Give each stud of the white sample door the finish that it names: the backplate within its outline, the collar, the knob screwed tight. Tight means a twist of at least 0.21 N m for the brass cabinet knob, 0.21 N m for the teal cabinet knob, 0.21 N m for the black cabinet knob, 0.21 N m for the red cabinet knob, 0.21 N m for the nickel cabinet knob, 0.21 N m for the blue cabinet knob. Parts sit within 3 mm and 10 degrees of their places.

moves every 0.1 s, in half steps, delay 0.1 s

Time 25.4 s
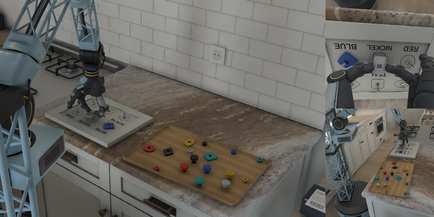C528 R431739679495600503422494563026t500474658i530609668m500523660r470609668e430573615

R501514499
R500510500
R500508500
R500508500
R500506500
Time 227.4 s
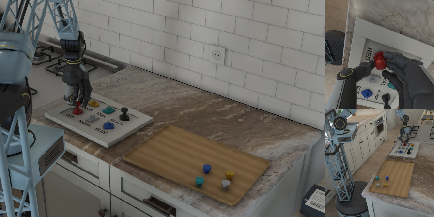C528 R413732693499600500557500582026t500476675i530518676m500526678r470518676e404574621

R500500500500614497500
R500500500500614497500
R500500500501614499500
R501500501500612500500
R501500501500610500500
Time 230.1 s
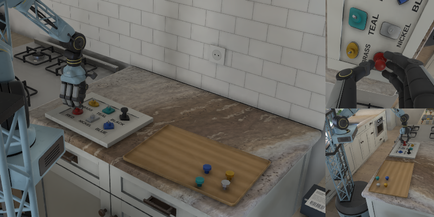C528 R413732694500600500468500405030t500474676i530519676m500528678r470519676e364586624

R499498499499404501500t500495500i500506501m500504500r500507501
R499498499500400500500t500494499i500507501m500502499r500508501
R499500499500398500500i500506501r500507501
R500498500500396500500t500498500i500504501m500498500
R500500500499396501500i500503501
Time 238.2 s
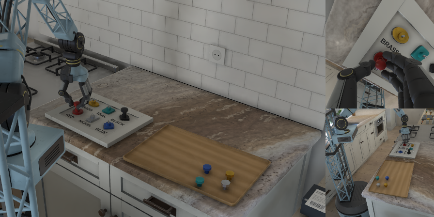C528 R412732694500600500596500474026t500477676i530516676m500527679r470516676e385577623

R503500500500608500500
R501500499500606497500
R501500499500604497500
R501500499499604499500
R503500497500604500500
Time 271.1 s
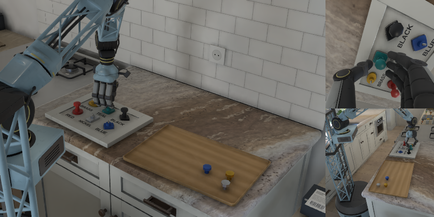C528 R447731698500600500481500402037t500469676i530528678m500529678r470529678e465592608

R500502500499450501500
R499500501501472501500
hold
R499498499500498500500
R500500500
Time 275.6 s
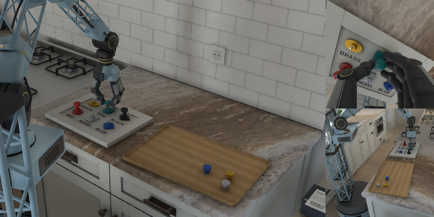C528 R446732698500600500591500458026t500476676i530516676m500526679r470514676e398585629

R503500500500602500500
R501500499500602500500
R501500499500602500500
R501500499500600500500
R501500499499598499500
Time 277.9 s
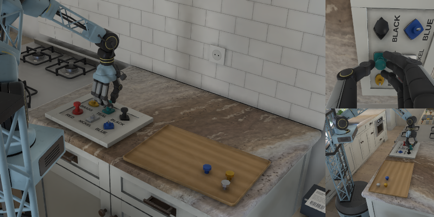C528 R447732698500600500439500420029t500475676i530517676m500528679r470514676e375600634

R499500499499418501500t500499500i500502500m500501500r500502500
R499500499499406501500t500497500i500504500m500504500r500504500e551458488
R500498500500404500500t500494500i500509501m500505500r500510501
R500498497500404500500t500493499i500509501m500503499r500511501
R499500499499402501500t500496499i500507501m500500499r500510501
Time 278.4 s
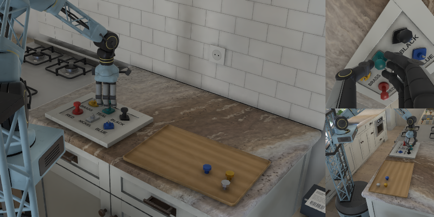C528 R447732698500600500510500401037t500471676i530523677m500531679r470521677e385592632

R497500500499400501500t500499500i500504501m500498500r500506501
R501500499500400503500m500498500
R500498497500400503500m500498500
R500500497500398500500i500501500
R500500500500396500500
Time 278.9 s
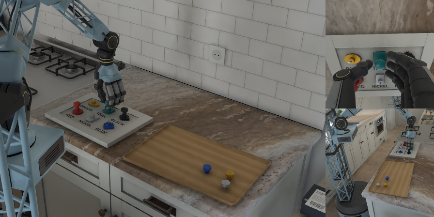C528 R446732698500600500584500446038t500468676i530528678m500530678r470528678e396586629

R500500500499396501500
R501498499500396503500
R501498499500396503500
R500498497501396501500
R501500499500394500500
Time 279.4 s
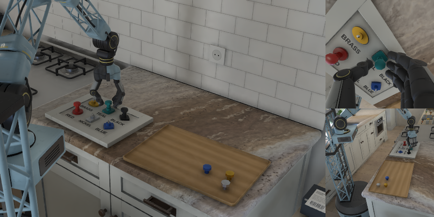C528 R446732697500600500594500535037t500469676i530529678m500529678r470529678e409581625

R501500499499392501500
R503500500499392501500
R503500500500392503500
R500500500500390503500
R500500500500390500500
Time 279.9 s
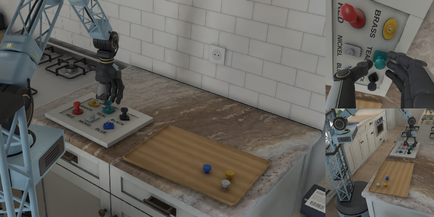C528 R447732697500600500525500597037t500469676i530529678m500529678r470529678e423580621

R500500500500390500500
R500500500499390501500
R503500500500390503500
R503500500500392503500
R500500500501392501500
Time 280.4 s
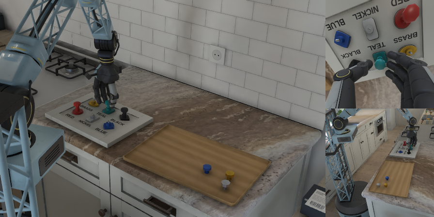C528 R447732698500600500433500574037t500469676i530529678m500529678r470529678e437581617

R499500501500392500500
R501500501500394500500
R501500501500396500500
R500500500499396501500
R497500500499396501500
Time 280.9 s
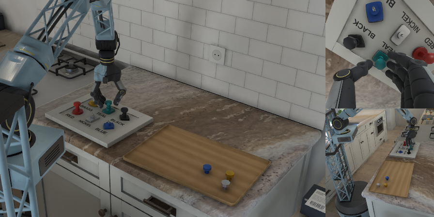C528 R447732698500600500401500489037t500469676i530529678m500529678r470529678e450584613

R499500501501398501500
R499500501501400501500
R500500500500400500500
R500500500500400500500
R499502499499404501500
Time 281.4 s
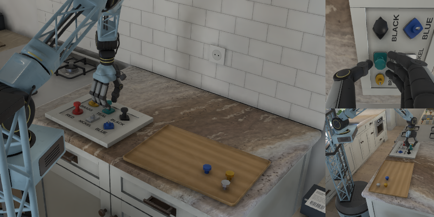C528 R447731698500600500448500415037t500469676i530529678m500529678r470529678e461590610

R499500499500410503500
R499500501501430501500
R500500500500454500500
R497498500500476500500
R500500500
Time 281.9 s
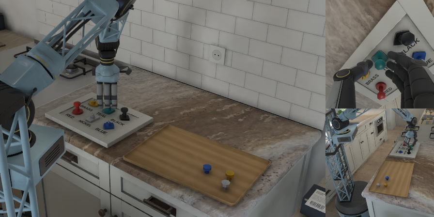C528 R447731698500600500508500400037t500469676i530529678m500529678r470529678e467594608

hold
hold
hold
hold
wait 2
R499502499
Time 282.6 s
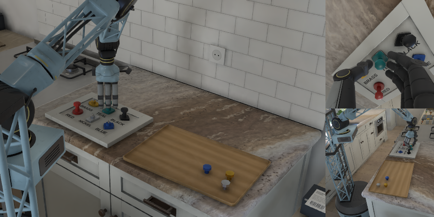C528 R447732698500600500509500400037t500469676i530529678m500529678r470529678e468594607

hold
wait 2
Rt500503500i500498500m500497500r500497500
R501500501t500506500i500494500m500494500r500494500
R501500501500502500500t500510500i500491500m500490500r500491500
Rt500501500i500500501m500499500r500499500
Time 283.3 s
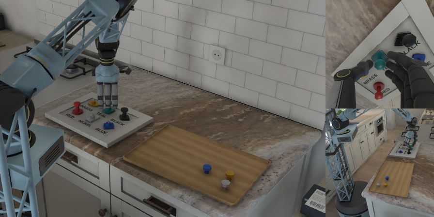C528 R447732698500600500509500400031t500472676i530526678m500527678r470525678e468594608

R500500500500502500500t500502499i500501500m500499499r500501500
R500500500500504500500t500505497i500501499m500496498r500500499
R500500500500510500500t500509496i500497498m500494498r500497498
R500498500500522500500t500508497
R500498500501544499500t500509497i500496499m500492498r500496499
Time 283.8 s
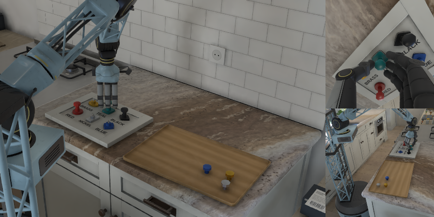C528 R447732698500600500503500400028t500475675i530523677m500526678r470522677e467594608

R500498500501564499500t500508498
R501498499500580500500
R501498499500592500500
R501498499500598500500t500508498
R501498499499600499500i500499500m500491498
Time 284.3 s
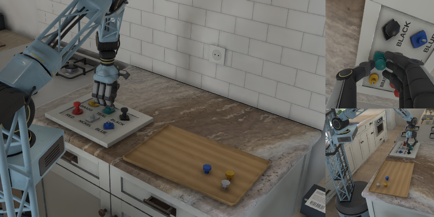C528 R447732698500600500441500419027t500476675i530520676m500526678r470519676e458588611

R501498499499602499500r500499500
R500498497501604499500
R500498497501606499500i500499500m500490497
R500500497500606500500t500508497
R500500497499606499500r500499500
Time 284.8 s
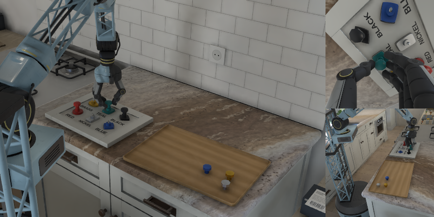C528 R447732698500600500400500498027t500476675i530519676m500527678r470518676e447583614

R500498497499606499500
R499498499499608499500
R499498499500610500500
R499498499501610499500
R499498499500610497500
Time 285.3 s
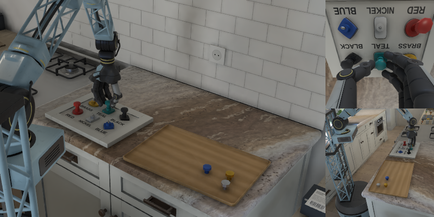C528 R447732697499600500441499581027t500477675i530518676m500527678r470517676e434580618

R499498499499610499500
R500500500499612499500
R500498500500612497500
R500498500500612497500
R500498500500610500500
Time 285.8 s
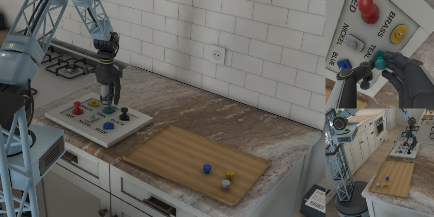C528 R446732697500600500535500594027t500476675i530518676m500527678r470517676e419580623

R500498500500608500500
R500498500501606499500
R500498500500606497500
R500498500499606499500
R501498501500606500500
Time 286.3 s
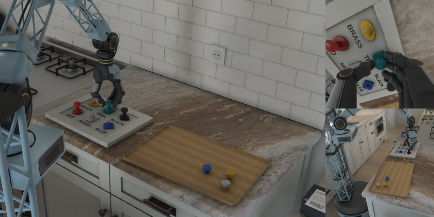C528 R446732698500600500597500525027t500476675i530518676m500527678r470517676e406582626

R501498501500606500500
R501498499501604499500
R500500500499602499500
R501498499499602499500
R503498500499602499500
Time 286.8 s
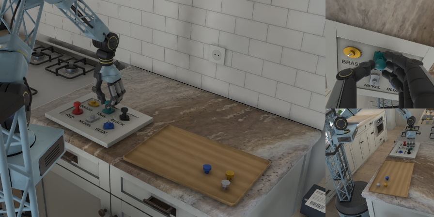C528 R446733698500600500578500437027t500476675i530518676m500526678r470517676e394587630

R501498499501600499500e449526512
R501498499501598499500
R501498499501598499500
R501500499500596500500
R501498499500596500500
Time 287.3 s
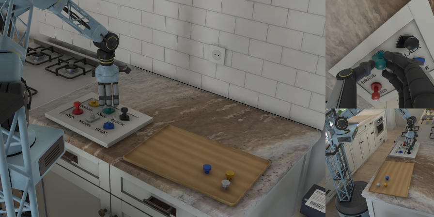C528 R446733698500600501501501400027t500476675i530518676m500526678r470517676e383594633

R501498499499594499500
R501498499499586499500
R501498499500564500500
R501498499501542499500
R501498499501520499500
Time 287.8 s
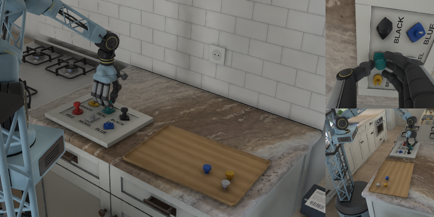C528 R447733698499600500436500424027t500476675i530518676m500526678r470517676e376599634

hold
hold
R501498499500500500500
hold
R500498497500498500500t500504499m500495499
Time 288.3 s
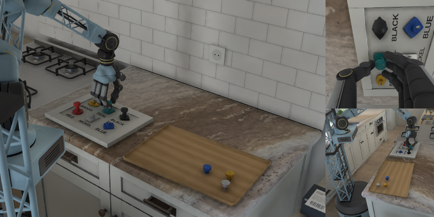C528 R447733698500600500431500427027t500476675i530518676m500526678r470517676e376600634

R499498499500494500500t500501500m500499500
R499498499500484500500t500499500i500501500m500501500r500501500
R499498499500470500500
R499498499500450500500t500499500i500502500m500501500r500502500
R499498499499428501500i500502500m500501500r500502500e521482496
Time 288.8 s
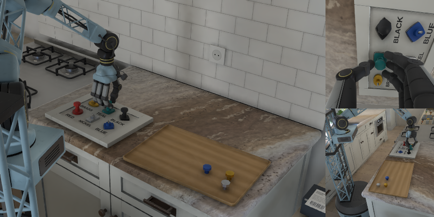C528 R447732698500600500448500415030t500474676i530519676m500528678r470518676e378597633

R499500499499412501500t500496499i500505500m500504499r500505500
R499500499499406501500t500496499i500504500m500503500r500504500
R499500499500404500500t500496499m500502500
R500500500500402500500t500498500i500504501m500499500r500505501
R500498500500400503500i500504501r500505501
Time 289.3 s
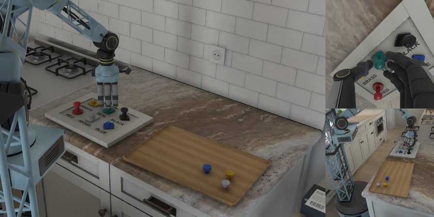C528 R446733698500600500528500404037t500470675i530524676m500531678r470523676e386591631

R501498499499400501500r500505502
R500498497500400500500t500499501i500503501r500504501e539478488
R496500499500398500500
R499500499500398503500
R501498499500396503500
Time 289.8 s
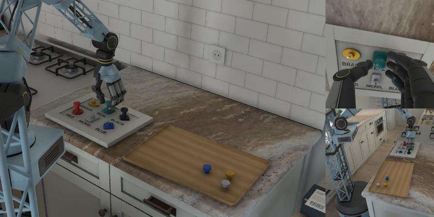C528 R446732698500600500593500462038t500468676i530528678m500530678r470529678e398585628

R503500497499396501500
R500500500500396500500
R500500500499396501500
R501500499499394501500i500501500
R501498499500392503500
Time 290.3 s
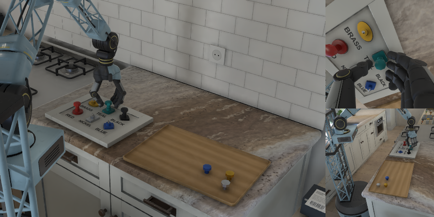C528 R446732697500600500585500552038t500468676i530528678m500530678r470529678e411581625

R501498499500392503500
R501500499501392501500
R503500500500390500500
R500500500500390500500e548498488
R501500501499390501500
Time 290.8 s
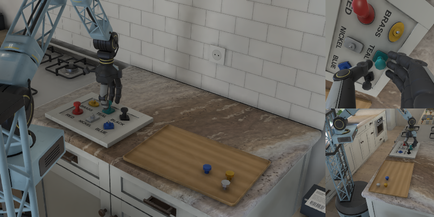C528 R447732697500600500504500600038t500468676i530529678m500530678r470529678e424580621

R501502499499390501500
R503500500499390501500
R500500500500392503500
R501500501501392501500
R501500501500390500500
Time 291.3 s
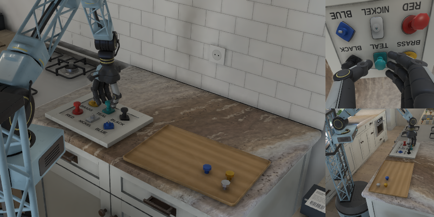C528 R447732697500600500420500560038t500468676i530529678m500530678r470529678e438581617

R500498500500390500500
R499500501499394501500
R500502503499396501500
R499500504500396500500
R494498506501396501500
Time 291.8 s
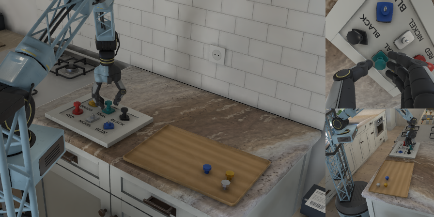C528 R447732698500600500405500469038t500468676i530529678m500530678r470529678e451585613

R492500503500396503500
R493502501499396501500
R493500501500402500500
R492500500501414501500
R494500497501438501500
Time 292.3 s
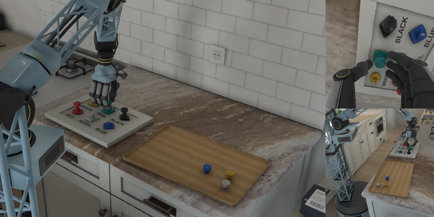C528 R445732699500600500463500407038t500468676i530529678m500530678r470529678e461590610

R497500497500462500500
R497500500500482500500
R497500500
hold
hold
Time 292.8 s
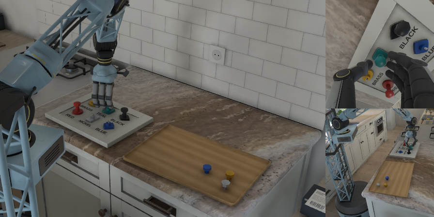C528 R445732698500600500481500402038t500468676i530529678m500530678r470529678e463592610

Rt500515500i500490501m500490501
Rt500526493i500483495m500483495
Rt500526491i500483494m500483494
Rt500527488i500483493m500483494
Rt500529485i500484492
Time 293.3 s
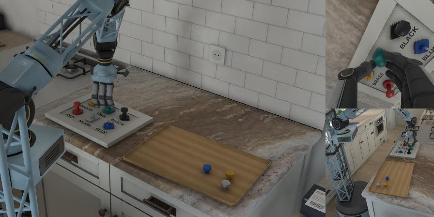C528 R444732699500600500481500402022t500479675i530515674m500525678r470529678e463592610

Rt500530483i500484492
Rm500482494
Ri500485493
Rt500529483
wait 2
R500500500500508500500
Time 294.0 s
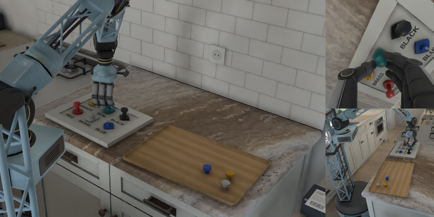C528 R444732699500600500481500402021t500481674i530514674m500525678r470529678e463592610

R500502503500518500500
R503502503501536499500
R503500503501554499500
R506500503501576499500
R509500503501594499500
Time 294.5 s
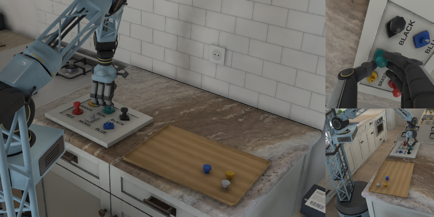C528 R445733700500600499453499412021t500482673i530515674m500526678r470529678e459590612

R510500501501604499500
R510500501501606499500
R510500498501606499500
R510500496501606499500
R508500494500606497500
